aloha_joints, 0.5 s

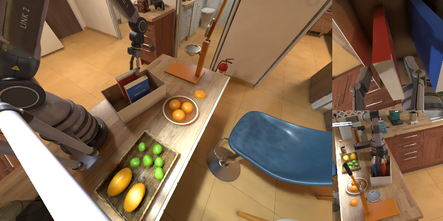R joints 7 41 103 3 56 5, 377 -38 195, -34 9 -94, -26 -97 0, 48. Camera 40 -461 555, 48 31 -82, 55 -84 0
[0.127, 0.714, 1.804, 0.058, 0.977, 0.096, 0.52]

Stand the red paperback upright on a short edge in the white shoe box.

[0.134, 0.606, 1.684, 0.056, 1.208, 0.100, 1.00]
